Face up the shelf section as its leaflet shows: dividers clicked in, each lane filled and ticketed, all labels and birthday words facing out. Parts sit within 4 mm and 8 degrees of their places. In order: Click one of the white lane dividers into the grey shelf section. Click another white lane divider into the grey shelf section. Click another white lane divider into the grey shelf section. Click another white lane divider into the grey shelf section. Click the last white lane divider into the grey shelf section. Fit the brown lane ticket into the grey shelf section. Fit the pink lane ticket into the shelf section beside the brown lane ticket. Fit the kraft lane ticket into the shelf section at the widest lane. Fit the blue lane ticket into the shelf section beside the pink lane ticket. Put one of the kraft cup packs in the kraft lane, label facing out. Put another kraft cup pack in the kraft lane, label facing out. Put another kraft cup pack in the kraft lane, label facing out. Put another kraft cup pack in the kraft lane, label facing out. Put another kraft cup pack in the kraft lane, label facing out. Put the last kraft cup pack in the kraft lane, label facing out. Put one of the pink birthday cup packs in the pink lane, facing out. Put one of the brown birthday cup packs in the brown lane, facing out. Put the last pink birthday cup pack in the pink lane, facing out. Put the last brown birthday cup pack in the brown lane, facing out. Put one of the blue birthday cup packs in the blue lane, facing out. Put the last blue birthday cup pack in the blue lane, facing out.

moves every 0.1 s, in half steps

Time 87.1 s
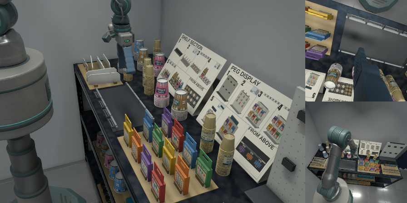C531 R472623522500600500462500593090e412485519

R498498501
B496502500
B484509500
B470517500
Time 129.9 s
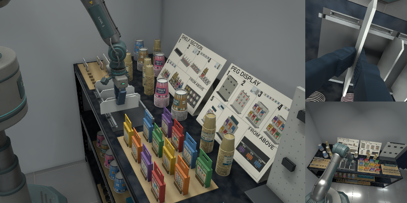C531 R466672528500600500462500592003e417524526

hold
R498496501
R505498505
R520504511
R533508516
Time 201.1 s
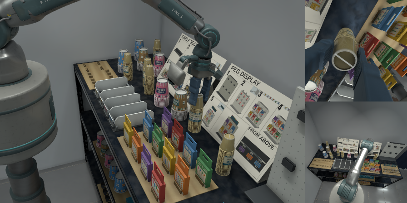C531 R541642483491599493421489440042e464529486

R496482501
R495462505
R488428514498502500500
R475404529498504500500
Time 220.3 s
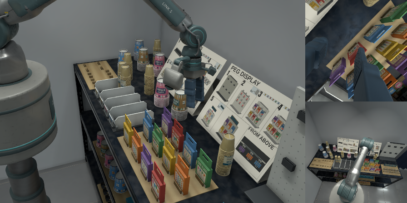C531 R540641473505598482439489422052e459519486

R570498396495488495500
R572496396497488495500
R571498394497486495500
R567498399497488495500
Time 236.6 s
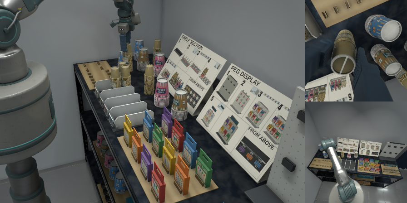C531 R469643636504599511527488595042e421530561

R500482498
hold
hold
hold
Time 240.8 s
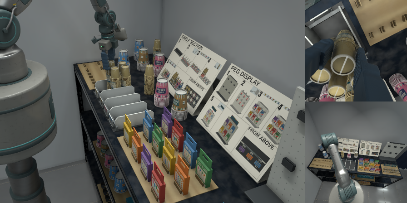C531 R451654596506599510537488592042e417509548

R505516503
R502510499
hold
hold
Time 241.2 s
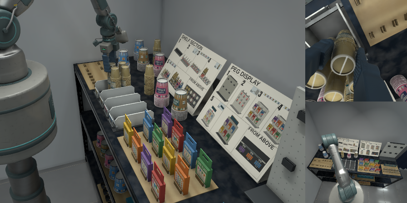C531 R452657597506599510537488592042e418511550

hold
R499498498500500500505
hold
hold
hold
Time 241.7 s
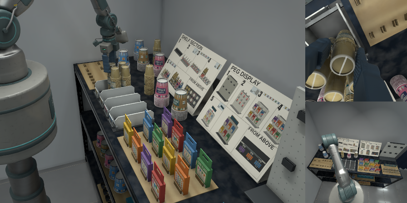C531 R452657597506599510537488592047e418511550

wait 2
R499490498
R500476500
R500450500
R500422498
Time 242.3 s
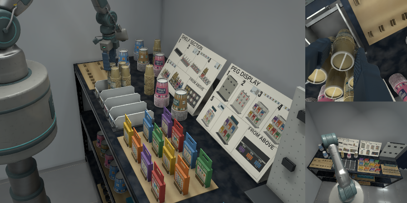C531 R452652597506599510537488592047e417508548

R508404494500492500500
R525396492500480498500
R552406488499462498505
R582424483497444495500
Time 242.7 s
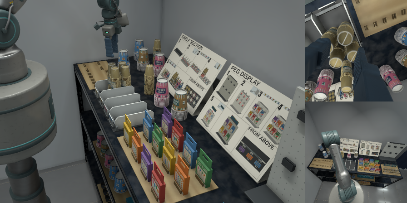C531 R457633596505599511524488596047e414498539

R604452478498428493500
R617476475500418492500
R620492473502412492500
R622498474504410493500
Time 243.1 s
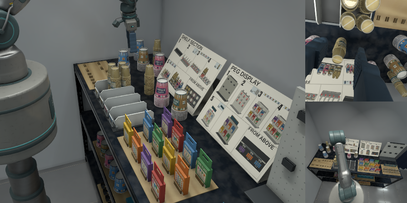C531 R480627592504599513469488594052e424501533

R622498474506412493500
R622498474506412491500
R620496473508412494500
R617498475508412494500
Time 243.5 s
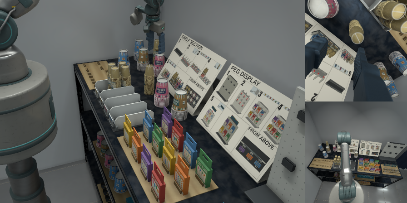C531 R505627587498598518419488557052e439512530

R615498474507416496500
R607498476507422496500
R583498481507438498500
R553498486504458499500
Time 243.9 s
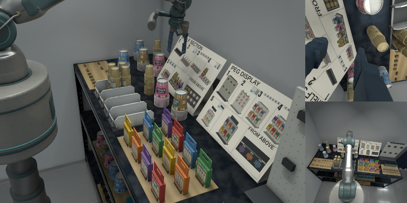C531 R527627582489597520401488506052e453532527

R527498492502478499500
hold
R499498498500498498500
R496498499
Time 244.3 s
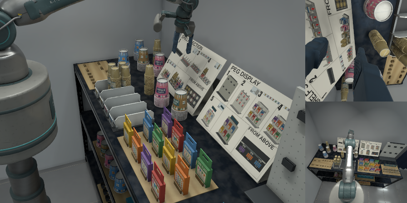C531 R531627581487597520401488495052e456538527

hold
B500502500
B501508500
B503517500
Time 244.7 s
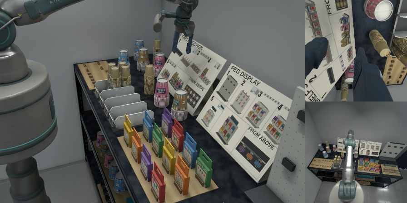C531 R531627582488597520401488495052e456538528

B505526500
B506535500
B507543500
B508551499
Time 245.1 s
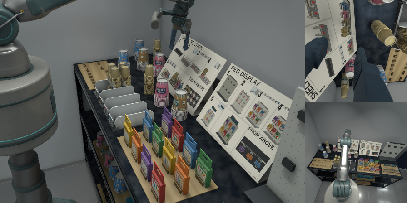C531 R528627595488597520401488495052e453538541

B509558499
B510563500
B511567500
B512571500
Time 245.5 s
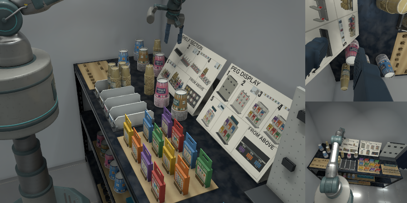C531 R522627619488597520401488496052e447538565

B512574499
B512574500
B512573500
B511572500
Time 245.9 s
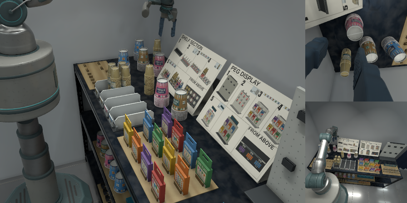C531 R515627649488597520401488496052e440538595

B511569499
B511565499
B510560500
B508554500
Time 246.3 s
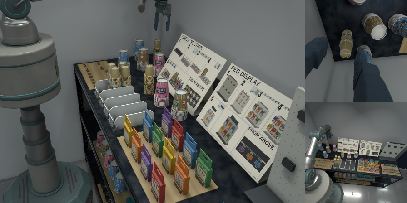C531 R509627675488597520401488496052e434538621

R497496495 B507546500
B506538500
B505530500
B504521499
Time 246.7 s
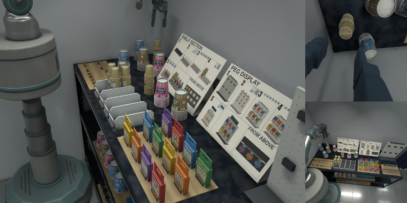C531 R506627691488597520401488496052e431538637

B502512500
hold
hold
hold
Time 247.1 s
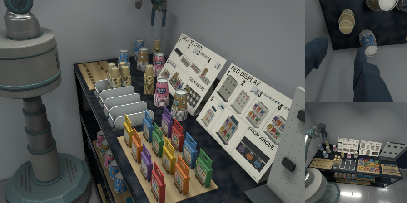C531 R505627694488597520401488496052e430538640

hold
hold
R499512487
R501528480
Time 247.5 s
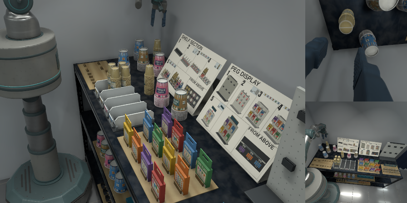C531 R505628694488597520401489496052e430538640

R500556482
R499572494
R499568498
R498544500
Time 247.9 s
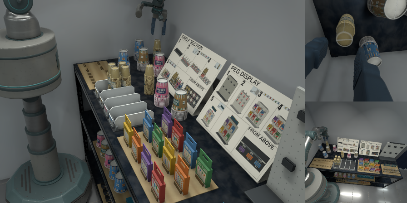C531 R506641692487597520401488496052e432545640

R497518497
hold
hold
hold
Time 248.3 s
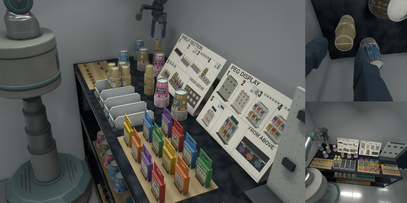C531 R506644692488597520401488496052e433546640

hold
hold
R496498499
R494498501
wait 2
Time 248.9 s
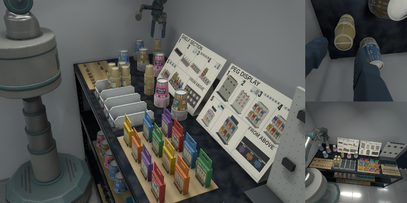C531 R505644692488597520401488496052e432546640

R497496497
hold
R499500496
R499510494500498498500
R499526494
R499546496
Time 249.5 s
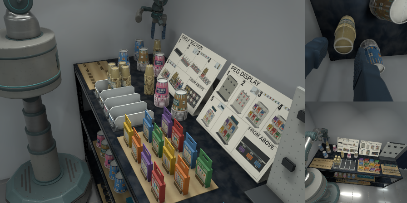C531 R505647691488597520401489495052e433547640

R499552498
R498544500
R498528500
R499514498
